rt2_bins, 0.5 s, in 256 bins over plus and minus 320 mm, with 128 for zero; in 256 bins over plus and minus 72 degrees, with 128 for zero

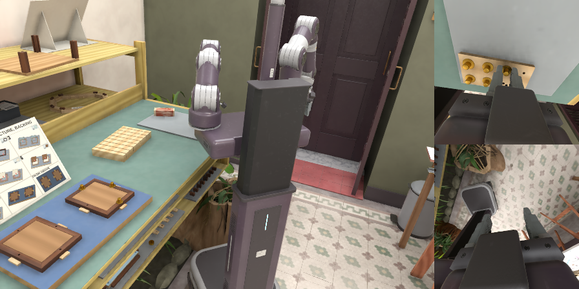R 225 -403 171, 0 -1 -100, -1 -100 1, 71. L 467 15 43, -1 0 -100, 71 -71 -1, 19. Base. Camera -1066 622 786, 81 -36 -46, -37 -93 6

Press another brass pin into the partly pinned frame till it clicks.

0 128 128 128 128 128 128 62 128 128 125 128 128 128 254 128 128 128
